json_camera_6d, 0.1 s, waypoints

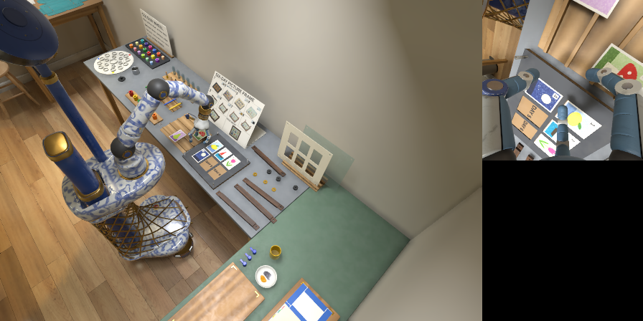R -257 -129 1698, -30 75 59, 70 -25 67, 76, tips 0 -46 146, 40 23 146, -40 23 146. Base. Camera 2186, 0 -59 -81
{"arm": {"position": [-0.257, -0.129, 1.698], "rotation": [-0.651, -0.614, 0.446, 0.699, -0.255, 0.668], "gripper": 0.076, "thumb": [0.000, -0.046, 0.146], "index": [0.040, 0.023, 0.146], "middle": [-0.040, 0.023, 0.146]}, "base": [0.000, 0.000, 0.000]}

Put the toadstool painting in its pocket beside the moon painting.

{"arm": {"position": [-0.262, -0.172, 1.735], "rotation": [-0.651, -0.607, 0.456, 0.691, -0.224, 0.687], "gripper": 0.077, "thumb": [0.000, -0.045, 0.147], "index": [0.041, 0.024, 0.146], "middle": [-0.039, 0.023, 0.146]}, "base": [0.000, 0.000, 0.000]}
